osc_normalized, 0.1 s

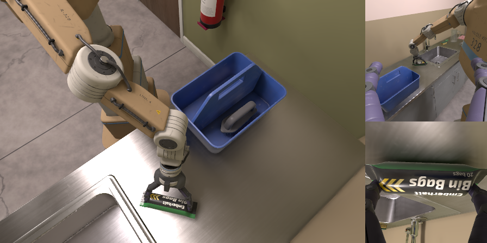R 292 -708 46, -13 -48 -87, 97 -26 0, 122, tips 0 -71 146, 0 68 147. L 307 104 521, -17 -98 -7, -98 17 -6, 126, tips 0 75 146, 0 -74 147. Camera 358 -795 793, -1 44 -90, 100 -5 -3

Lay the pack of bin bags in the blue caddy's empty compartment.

[0.000, 0.000, 0.000, 0.000, 0.000, 0.000, -0.70, 0.000, 0.000, 0.000, 0.000, 0.000, 0.000, 0.000, 0.000, 0.000, 0.000, 0.000, 0.000, -1.00, 0.000, 0.000, 0.000, 0.000, 0.000, 0.000]
